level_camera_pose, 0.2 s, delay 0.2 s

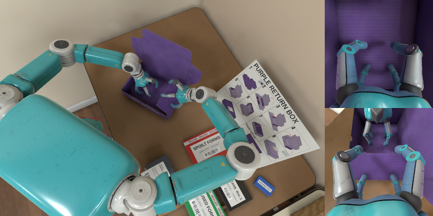R 40 897 386, -60 71 36, 79 49 36, 91, tips 0 -52 124, 53 0 123, 0 52 122, -54 0 122. L -77 992 450, 34 92 -21, 19 -28 -94, 68, tips 0 42 123, 41 0 123, 0 -40 123, -40 0 123. Base. Camera 1018, -1 94 33, 100 1 0
R510724346440571536579549536091t500500500i500500500m500500500r500500500 L481748363534592479519472406068t500500500i500500500m500500500r500500500 B500500500

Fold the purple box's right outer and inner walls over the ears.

R507729348439571535578550536092m500502501r502500502 L481751362535591478519470406084m500486501r488500502
